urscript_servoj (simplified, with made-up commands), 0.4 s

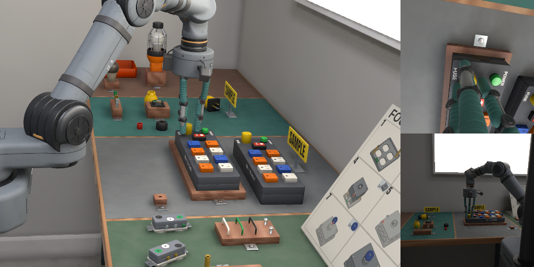R joints -3 -39 33 73 -25 87 -126, 532 289 891, 0 1 -100, 62 78 0, 32. Torso joints 620. Base. Camera 229 -1182 1425, 21 91 -34, 98 -20 7
servoj([-0.0461, -0.6771, 0.5844, 1.2704, -0.4369, 1.5263, -2.1924])
rq_move(192)
set_torso([0.620])
set_base([0.000, 0.000, 0.0000])

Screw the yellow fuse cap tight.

servoj([-0.0441, -0.6780, 0.5849, 1.2662, -0.4396, 1.5328, -2.2978])
rq_move(255)
